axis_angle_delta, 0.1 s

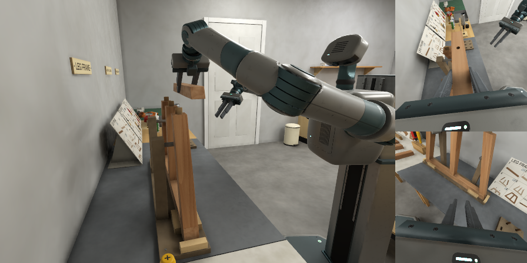R 538 -324 281, 56 52 -64, 72 -70 6, 26. L 713 6 458, 18 -72 -68, -97 -24 1, 47. Base. Camera 664 898 514, 0 -97 -26, -100 0 -1

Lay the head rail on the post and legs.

right position: -0.1 0.0 0.0
left position: 0.3 0.0 -0.7; rotation: -0.38 -0.79 0.49 0.4; gripper: 3.7
base: 0.0 0.0 0.0
